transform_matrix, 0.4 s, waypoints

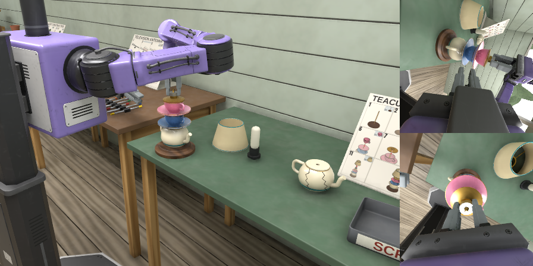R 450 -141 239, 0 0 -100, 56 -83 0, 29. L 434 30 185, 8 -92 -40, 4 -39 92, 14. Base. Camera -458 -942 594, 74 55 -40, 60 -80 0
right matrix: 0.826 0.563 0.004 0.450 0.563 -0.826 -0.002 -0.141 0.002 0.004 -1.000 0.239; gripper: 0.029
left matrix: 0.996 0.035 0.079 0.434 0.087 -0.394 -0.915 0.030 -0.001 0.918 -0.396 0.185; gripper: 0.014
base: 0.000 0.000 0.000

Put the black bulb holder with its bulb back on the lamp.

right matrix: 0.903 -0.430 0.000 0.449 -0.430 -0.903 -0.004 -0.140 0.002 0.003 -1.000 0.239; gripper: 0.015
left matrix: 0.996 0.032 0.083 0.433 0.089 -0.384 -0.919 0.030 0.002 0.923 -0.385 0.186
